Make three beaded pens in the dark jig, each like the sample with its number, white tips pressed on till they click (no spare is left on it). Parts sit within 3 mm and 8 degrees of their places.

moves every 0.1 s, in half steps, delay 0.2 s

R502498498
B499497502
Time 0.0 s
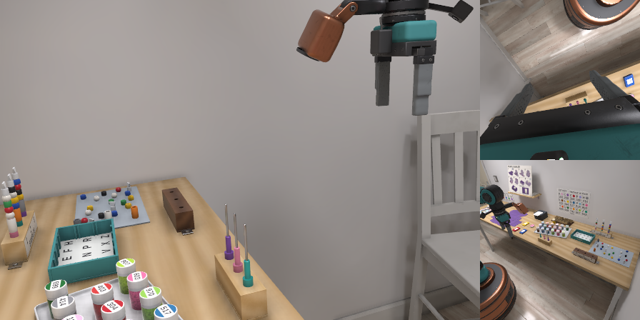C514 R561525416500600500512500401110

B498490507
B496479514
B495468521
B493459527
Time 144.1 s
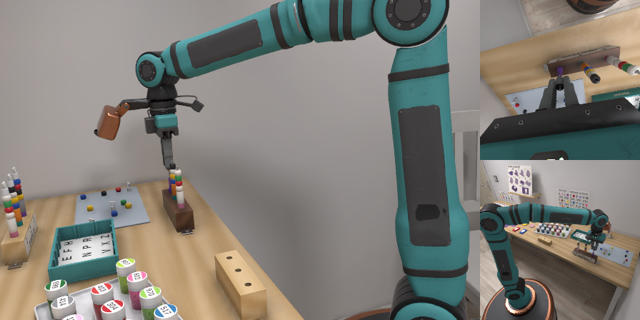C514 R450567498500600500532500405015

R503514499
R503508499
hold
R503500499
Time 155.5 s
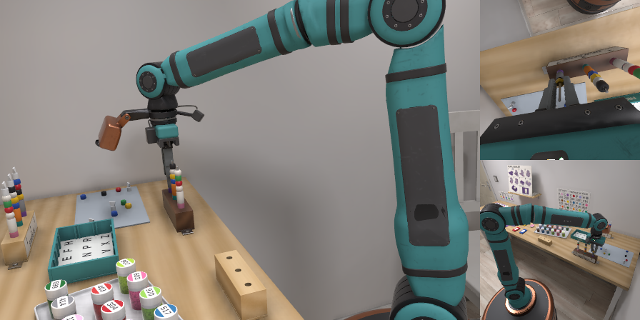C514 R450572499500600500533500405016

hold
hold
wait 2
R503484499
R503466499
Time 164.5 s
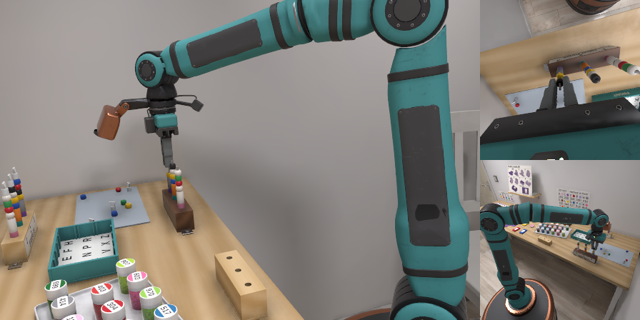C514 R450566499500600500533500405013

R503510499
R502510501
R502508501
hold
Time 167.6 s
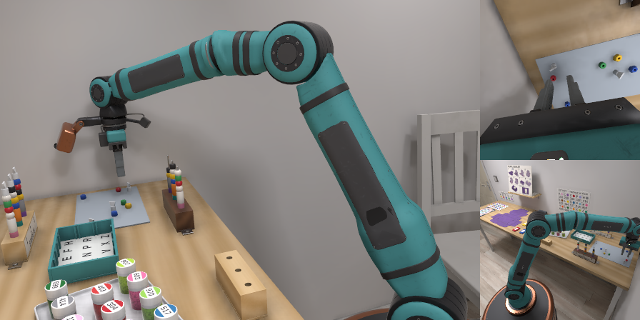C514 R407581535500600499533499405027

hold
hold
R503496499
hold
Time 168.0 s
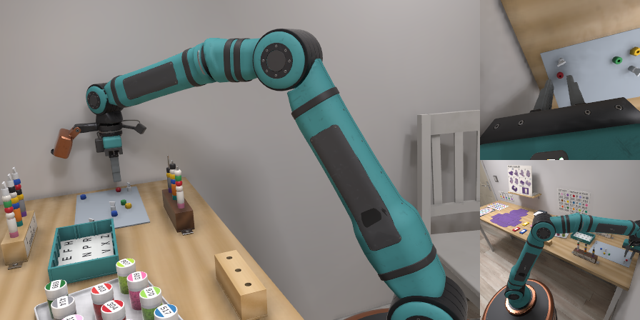C514 R405584537500600500533500405027

hold
R503506499
R503516499
R502528501
R502534501
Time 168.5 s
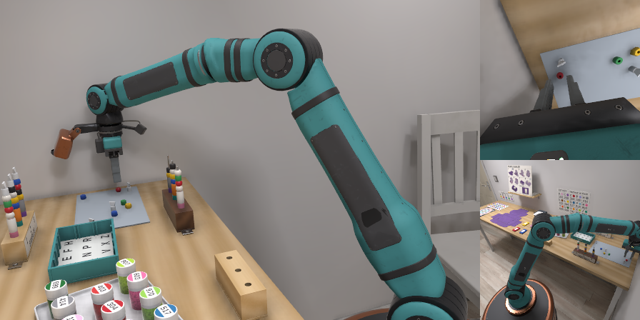C514 R405585537500600500533500405027

R503530499
R503520499
R503508499
hold
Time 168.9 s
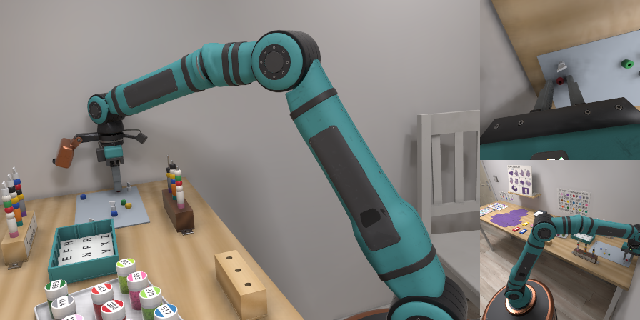C514 R404591537500600500533500405027

hold
R503496499500500500473
hold
hold
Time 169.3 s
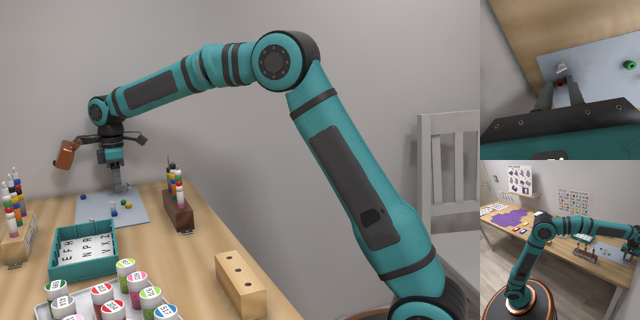C514 R405592537500600500533500405026

hold
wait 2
R502482501
R504464499
R511436493
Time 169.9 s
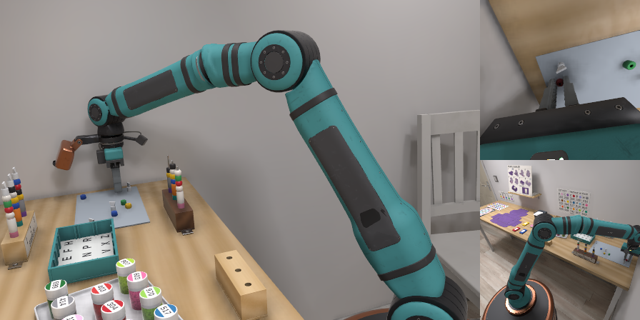C514 R405591537500600500533500405014

R520416486
R535404472
R550406460
R565416446
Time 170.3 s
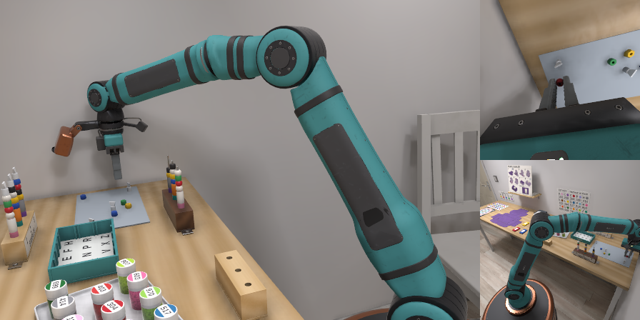C514 R408578534500600500533500405014

R576430437
R583444431
R586452428
R588458429
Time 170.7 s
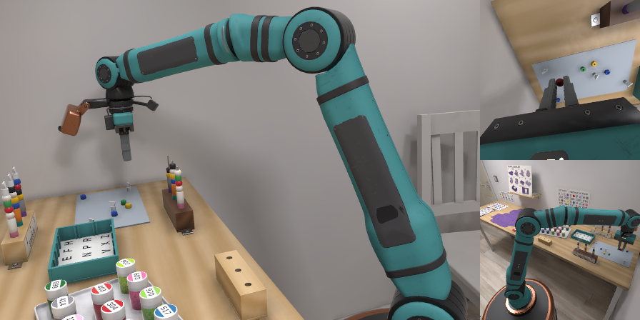C514 R421564523499600500533500406014

R590458429
R588460429
R585462430500498500500
R576472437
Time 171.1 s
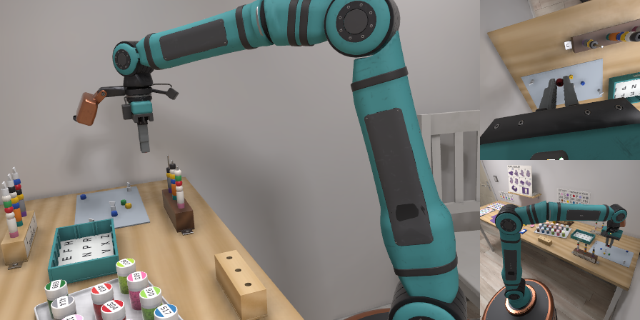C514 R437557510499600500533500405014

R565486448
R542502466
R524514481
R511512493
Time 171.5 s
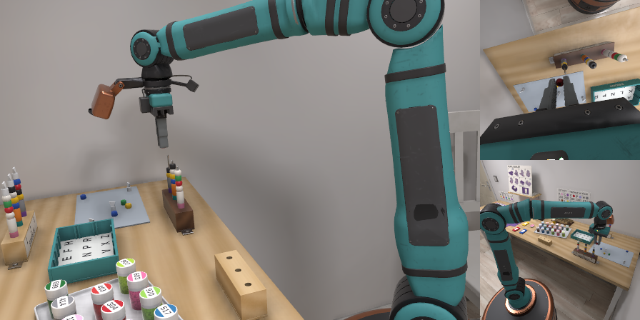C514 R449554499499600500533501406014

hold
hold
hold
hold
hold
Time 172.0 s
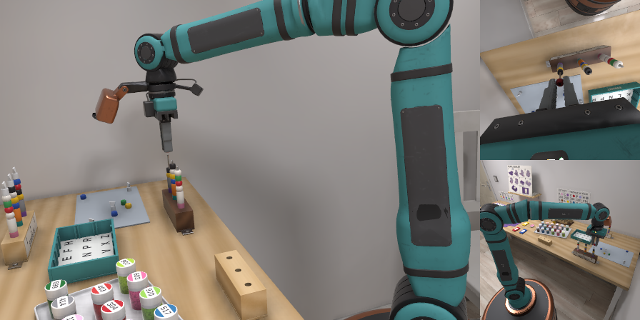C514 R450556499500600500533500406014

hold
R503500499
R501502498
R501506498
R502508501
R502508501500502500500
R502508501
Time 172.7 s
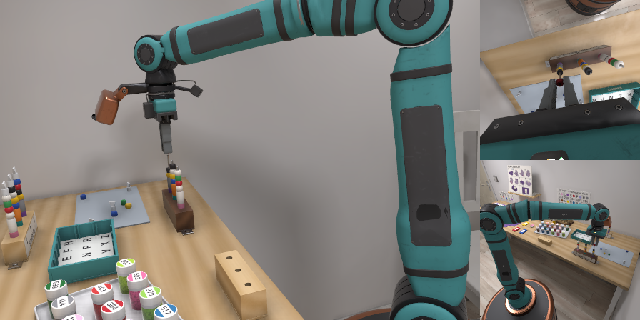C514 R450557498500600500533500406014

R503510499
R503510499
R503510499
R502508501
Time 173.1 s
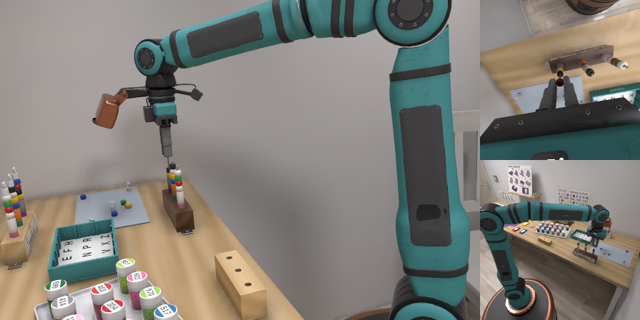C514 R450559498500600500533500405014

R504510501
R504508499
R503510499
R503508499
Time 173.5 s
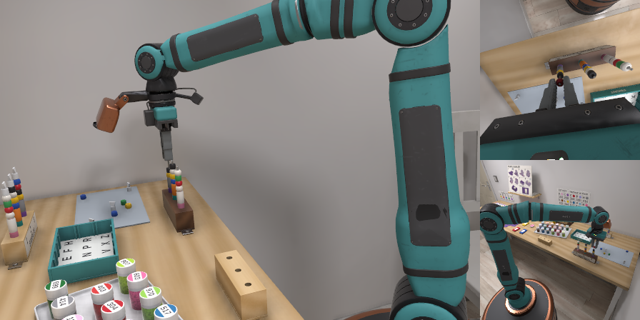C514 R450562499500600500533500405014

R502510501
R502510501
R503510499
R503508499
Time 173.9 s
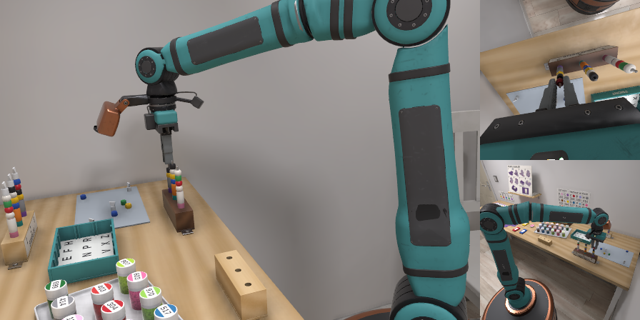C514 R450564499500600500533500405014

R503506499
hold
R502500501500500500513
hold
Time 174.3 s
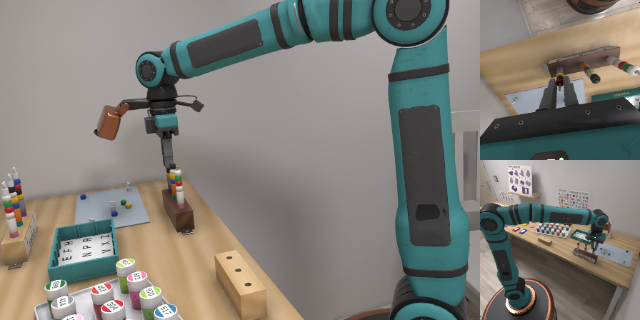C514 R450566498500600500533500405014

hold
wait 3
R503480499
R503460499500498500500
R497432501500496500500
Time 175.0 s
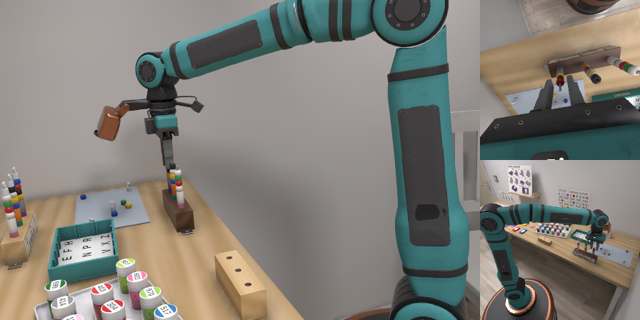C514 R450566499500600500533500405027

R487418506500492500500
R462426516500486500500
R437452526500480500500
R413494534500474500500
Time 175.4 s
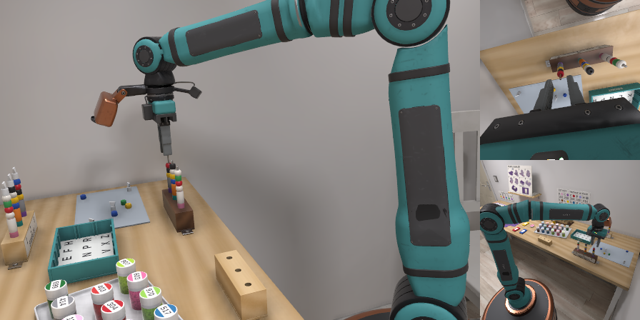C514 R448553499500600500536500407027

R401528539500470500500
R399552541500466500500
R401560540500466500500
R401562538500464500500
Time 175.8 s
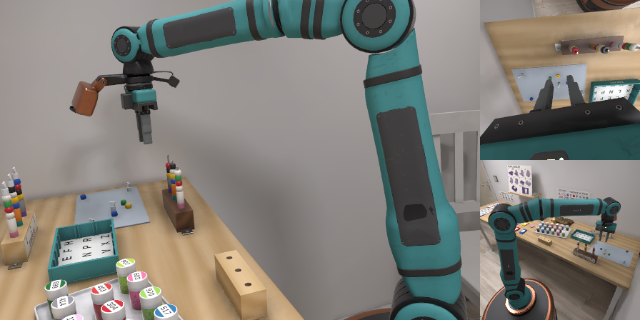C514 R431553506500600500552500414027

R402562539502466501500
R402562540500466503500
R402560540500466503500
R402560539500468500500
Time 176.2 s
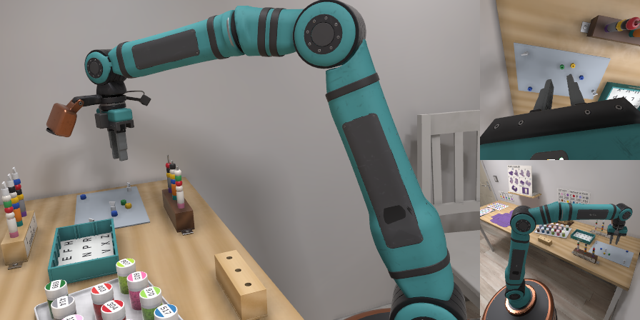C514 R412566513500600500570500429027

R403558538500472500500
R414554533500480500500
R430544529501488502500
R451530520501494502500
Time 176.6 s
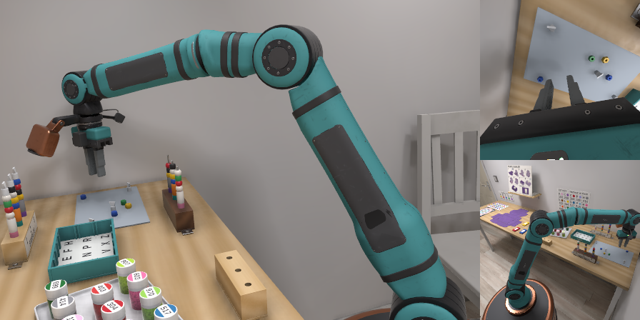C514 R393578521501600500583499444027

R468518513
R484506505
R495502503
hold
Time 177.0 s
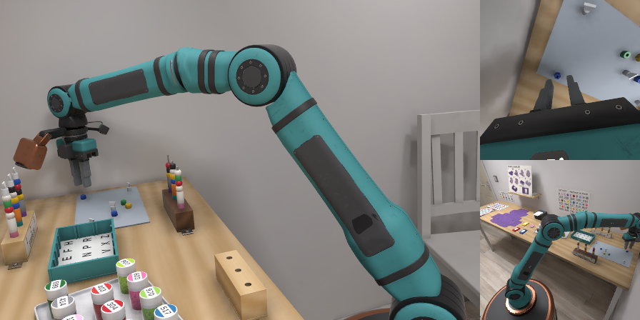C514 R384584525500600500585500448027

hold
hold
R502506499
R502516499
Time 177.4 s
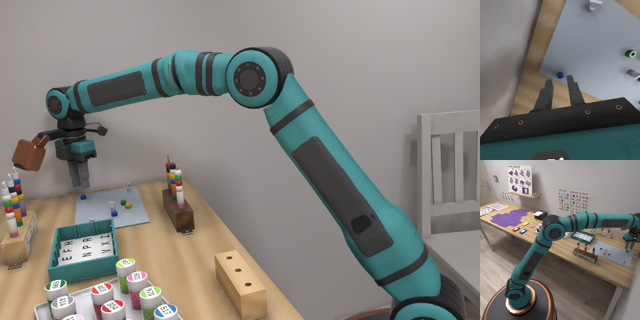C514 R383584525500600500585500448027

R502528499
R504532500
R504530500
R503520501
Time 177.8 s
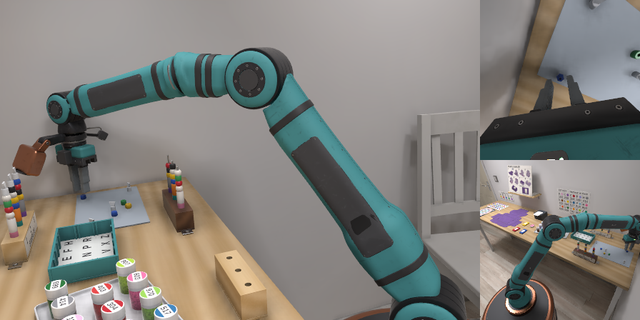C514 R383589525500600500585500448027

R502508499
hold
hold
R503496501500500500473
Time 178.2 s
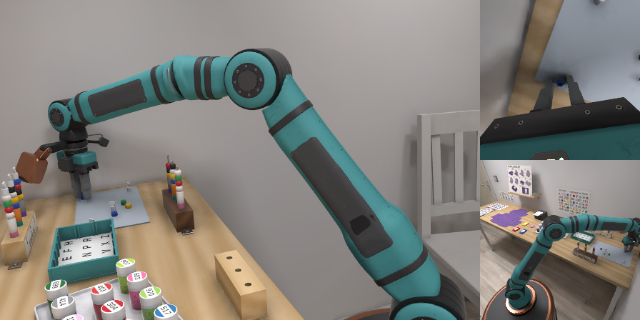C514 R383592525500600500585500448027

hold
hold
hold
hold
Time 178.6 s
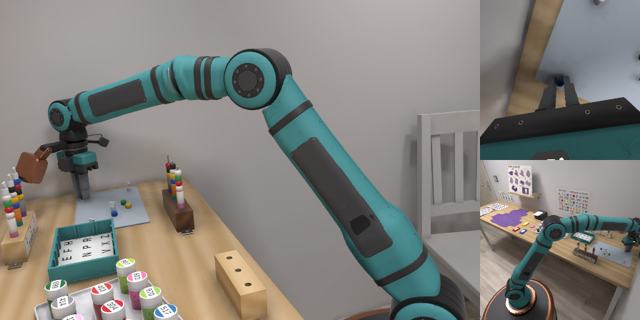C514 R383592525500600500585500448016

hold
R503484498
R507468496
R521444492498504501500
R538428486498512501500
R562422478501520502500
R580428469500526500500
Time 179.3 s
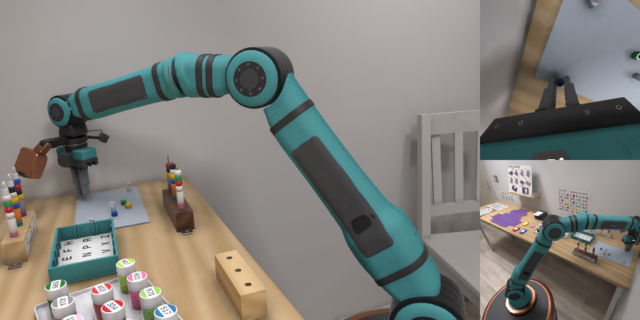C514 R385586524500600500584500446016

R592436464500530500500
R598446464500532500500
R602452462500532500500
R602454462500534500500
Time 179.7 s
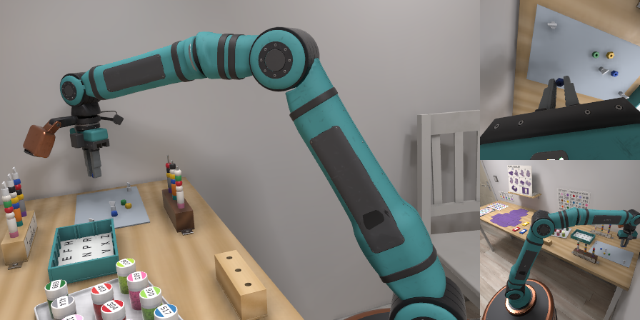C514 R400573518500600500574500432016

R602452461499534499500
R603454460498534499500
R603454461500532500500
R602454461500532500500
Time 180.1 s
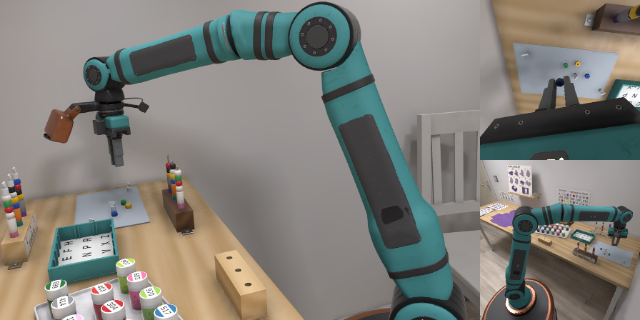C514 R419565511500600500557500418016

R600454463500528500500
R597458464500526500500
R587470467500518500500
R571484472
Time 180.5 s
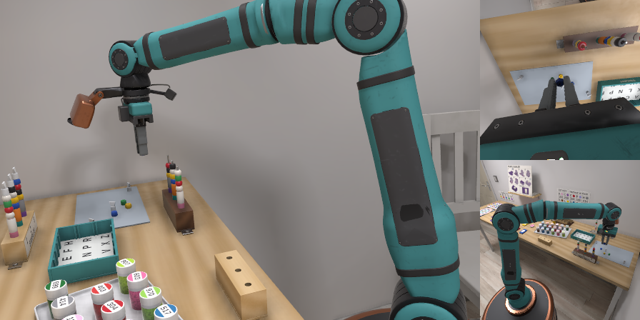C514 R438556503499600500539500408016

R547502481
R527512490
R512512496
hold
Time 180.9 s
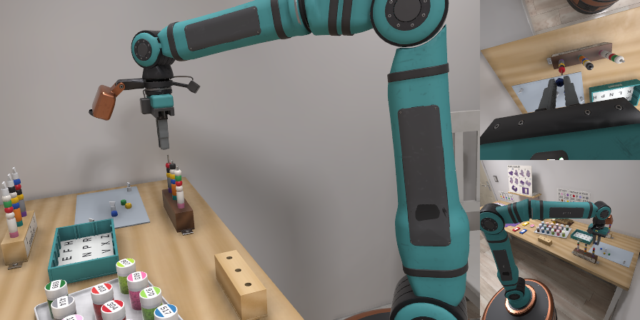C514 R450555499499600500533500406016

R503498499500502500500
hold
hold
hold
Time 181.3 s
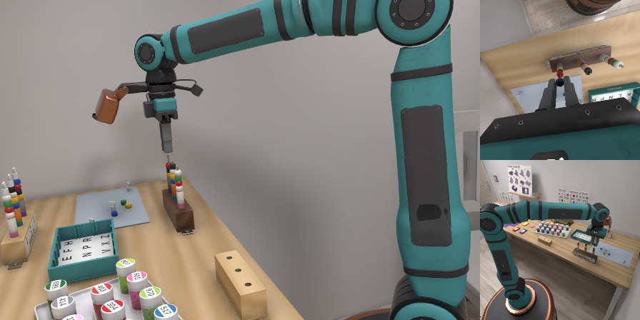C514 R450556498500600500533500406016

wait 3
R502498501
R502502501
R500504500
R503506499
R503508499
R503508499
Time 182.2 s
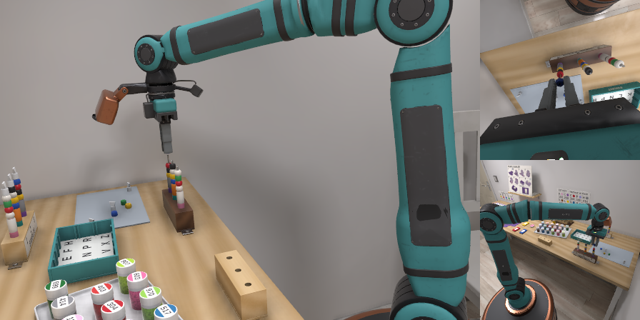C514 R450557499500600500533500405016

R502508501
R502508501
R504508499
R503508499
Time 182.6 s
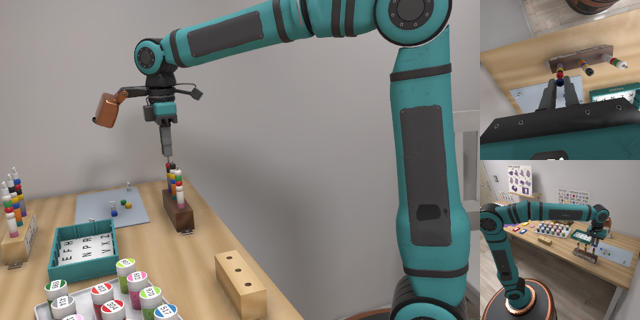C514 R450559499500600500533500405016

R503508499
R502508501
R502508501
R503508499
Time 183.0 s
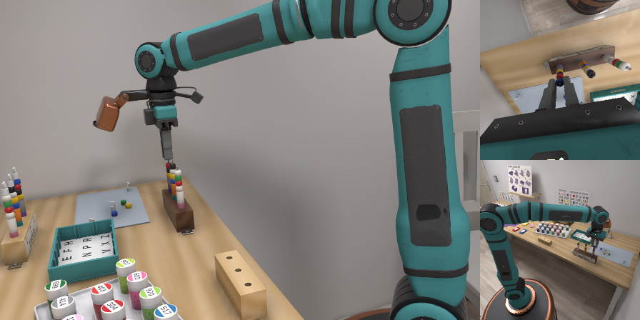C514 R450561498500600500533500405016

R503506499
hold
R504498501500500500511
hold
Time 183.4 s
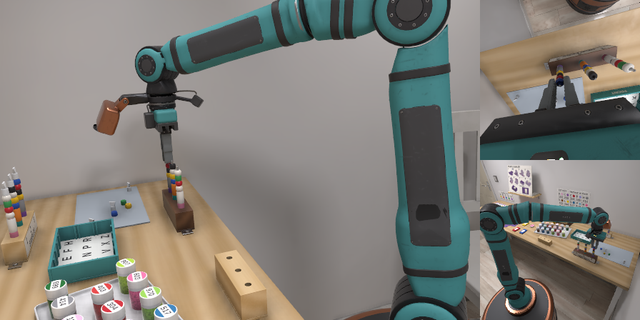C514 R450563498500600500533500406016

R503498499
hold
hold
hold
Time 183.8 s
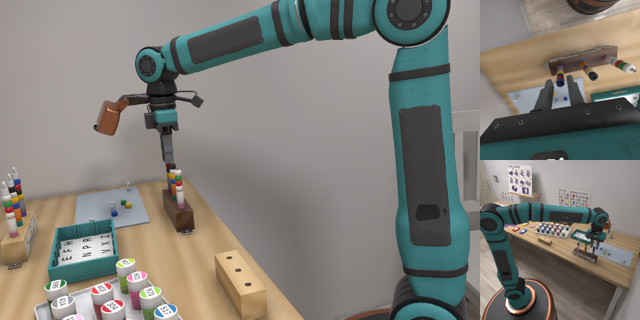C514 R450563498500600500533500405027

R502482501
R501464504500496500500
R491450514501484496500
R478448526502470494500
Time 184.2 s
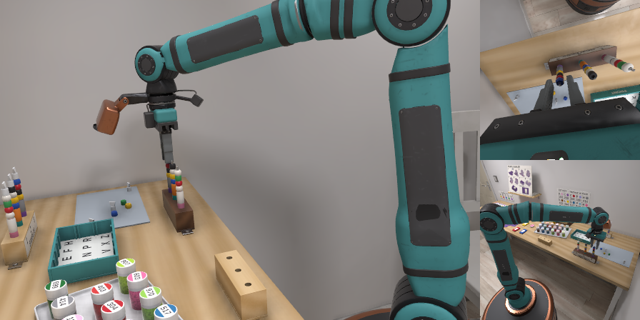C514 R450560499500600500533500406027

R462472541504452491500
R454496552507438490500
R451522557510428487500
R454532555513424490500
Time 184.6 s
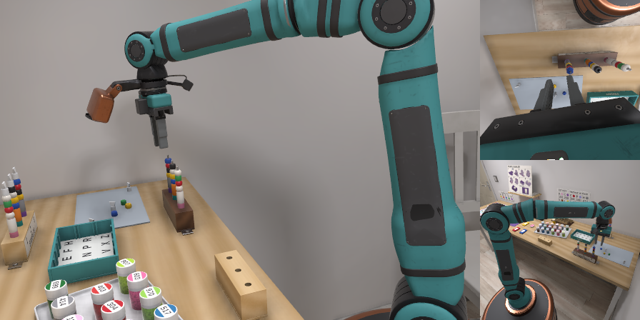C514 R444555506505600503558500419027

R454536553514424491500
R456538550514424492500
R455538550515424494500
R455540552516424496500
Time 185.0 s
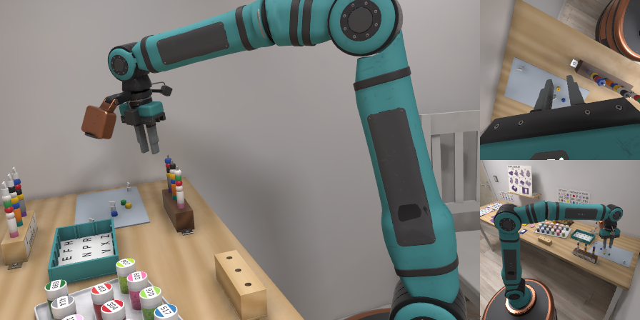C514 R434562516507599515590500457027

R454538552516424500500
R451540553516424500500
R446542552516426502500
R445546553514430504500
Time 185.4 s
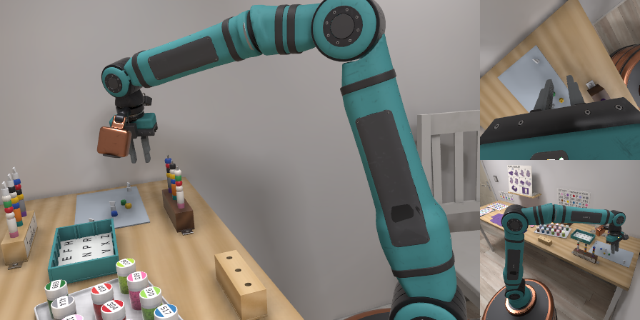C514 R425570526498597526600500507027

R447546550511444505500
R456542545507464505500
R467538533504482502500
R482528519
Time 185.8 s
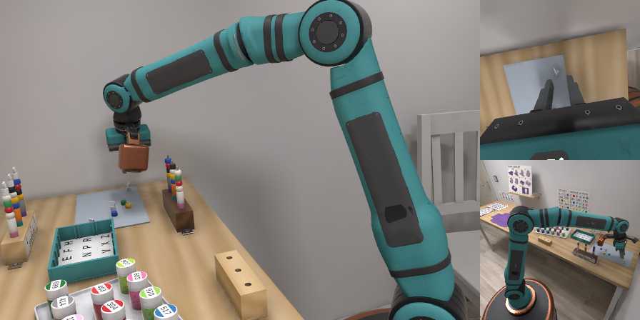C514 R414579536486594530590500543027

R493516507
hold
hold
hold
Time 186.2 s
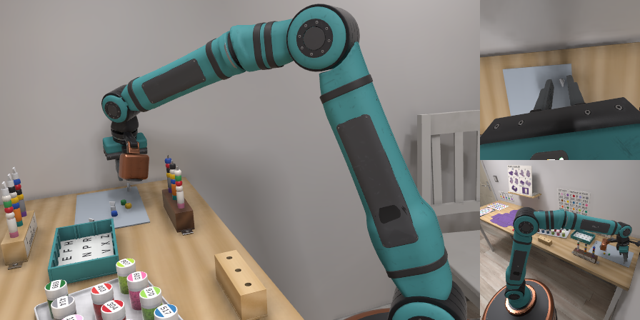C514 R412583538485594530589500546027

hold
R503506499
R504518500
R503530499
R503534499
R503528499
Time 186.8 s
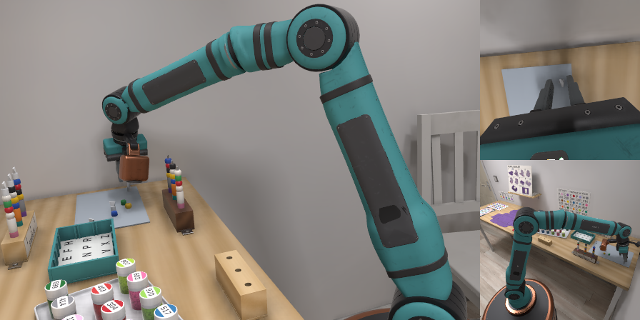C514 R412586538485594530589500546027

R503520499
R503510499
hold
hold
